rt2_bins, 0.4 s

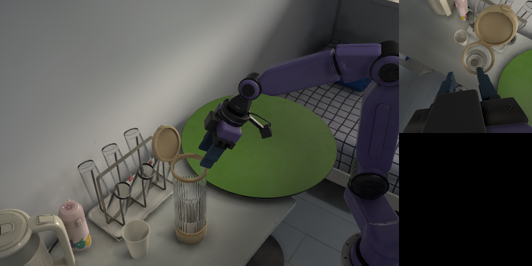R 436 59 1117, 34 29 -89, 63 -78 -1, 48. Camera 5 675 1840, 45 -61 -66, -81 -59 -1

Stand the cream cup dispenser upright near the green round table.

0 131 129 109 114 110 180 125
